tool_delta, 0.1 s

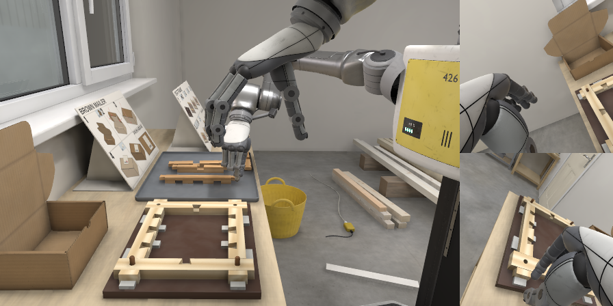R 28 348 887, 0 100 -1, -31 -1 -95, 6, tips 16 34 135, 17 67 135, 7 47 80, -11 44 71. L 41 118 462, 0 100 0, 98 0 22, 104, tips 9 10 133, 25 -112 135, 6 -113 135, -11 -113 131. Base. Camera 448, 0 31 95, 100 -1 0

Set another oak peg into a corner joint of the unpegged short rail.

R485449500501500505499t500500500i500500501m500500500r500500500 L500500500500500500500 B500500500
